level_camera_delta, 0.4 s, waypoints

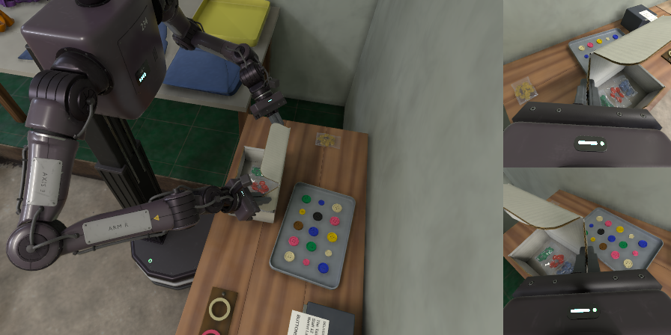R 38 821 475, 72 59 37, 44 2 -90, 3. L 99 820 736, 48 60 -64, -79 -2 -61, 3. Base. Camera 997, 0 81 58, 100 0 0

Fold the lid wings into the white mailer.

R498499509499531500497 L494499493501468499497 B500500500
